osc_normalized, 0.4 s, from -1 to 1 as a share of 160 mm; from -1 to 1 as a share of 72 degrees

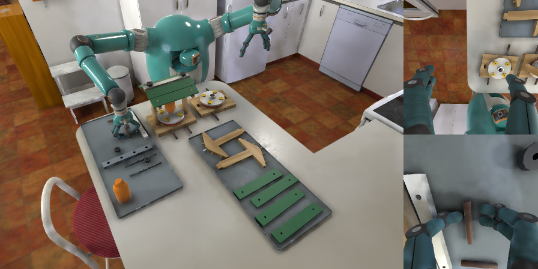R 451 -410 4, 0 0 -100, 17 -99 0, 26, tips 0 -22 129, 12 21 130, -12 21 130. L 424 258 315, 0 0 -100, 14 -99 0, 126, tips 0 75 145, 12 -74 147, -12 -74 147. Base. Camera 1425 -395 874, -68 26 -69, 36 93 0

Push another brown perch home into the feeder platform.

[0.000, 0.000, 0.000, 0.000, 0.000, 0.000, 0.75, 0.000, 0.031, -0.001, 0.000, -0.042, -0.001, 0.000, -0.037, -0.001, 0.000, 0.000, 0.000, 0.000, 0.000, 0.000, -1.00, 0.000, 0.000, 0.000, 0.000, 0.000, 0.000, 0.000, 0.000, 0.000, 0.000, 0.000, 0.000]
